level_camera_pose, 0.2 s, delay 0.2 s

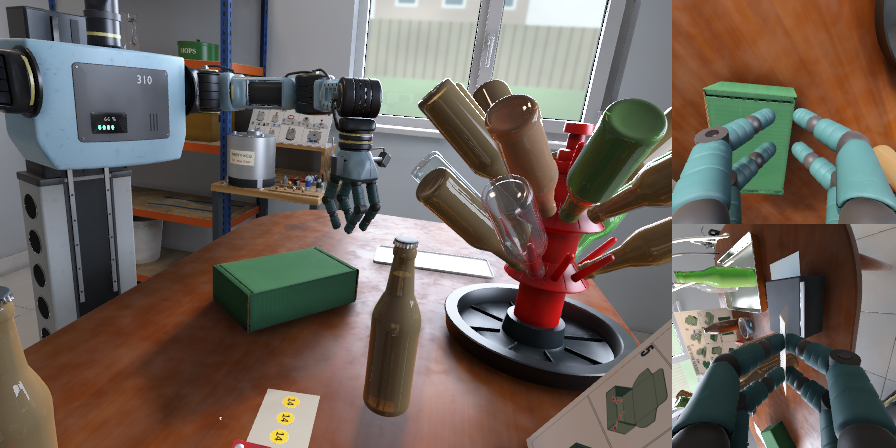R -531 203 200, 72 65 -25, -61 76 22, 0, tips 19 -4 129, 19 5 129, -19 5 130, -19 -4 129. L 43 230 784, 2 100 -2, 67 -2 -74, 15, tips 19 16 131, 19 -16 131, -19 -16 131, -19 16 131. Base. Camera 1136, 2 29 96, 100 -7 0
R367551300572565475439576522000t500500500i500500500m500500500r500500500 L511557446502600498567498426015t500500500i500500500m500500500r500500500 B500500500

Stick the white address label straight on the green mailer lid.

R385544322558577473431564533000t500527481i500463466m500461465r500538466 L511557446502600498567498426016r500500501
